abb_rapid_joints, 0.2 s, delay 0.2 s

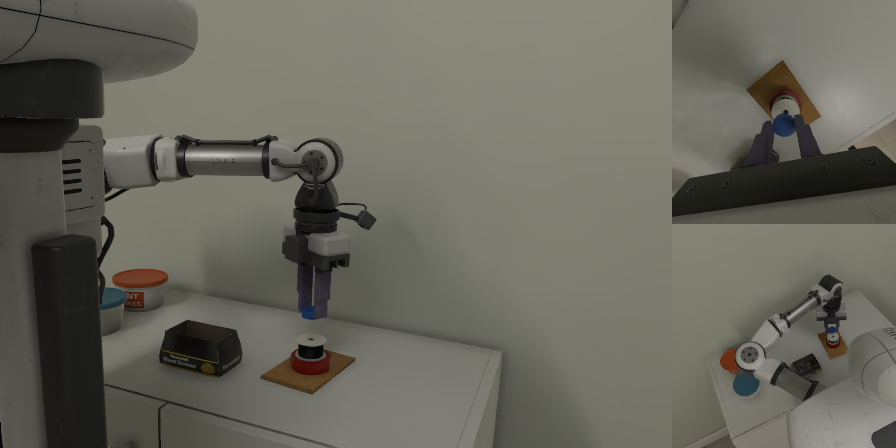R joints -43 104 79 118 -108 -93 -47, 632 -130 902, -1 0 -100, -50 -86 0, 30. Torso joints 524. Camera -158 -470 1204, 91 36 -20, 37 -93 5
MoveAbsJ [-43.0,103.7,79.1,118.0,-107.6,-93.0,-46.6], vmax, fine, tool0;
g_MoveTo 29.5;
Set_torso [524.0];

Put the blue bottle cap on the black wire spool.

MoveAbsJ [-42.9,103.6,79.5,118.3,-107.3,-92.4,-46.9], vmax, fine, tool0;
g_MoveTo 24.6;
Set_torso [524.9];
